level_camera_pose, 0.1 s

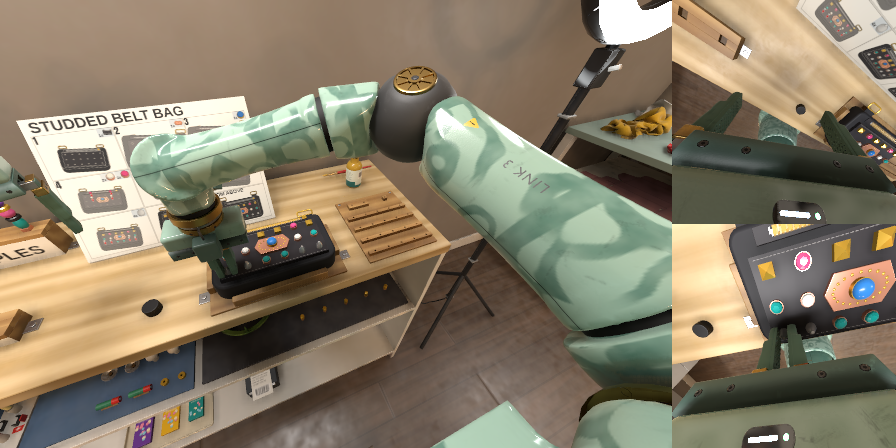R -202 368 261, -1 100 -1, 93 1 36, 12. L -455 261 227, 0 100 0, 74 0 67, 110. Base. Camera 1281, 0 70 72, 100 0 0
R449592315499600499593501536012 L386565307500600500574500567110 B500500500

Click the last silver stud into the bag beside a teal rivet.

R450592315500600499593501536027
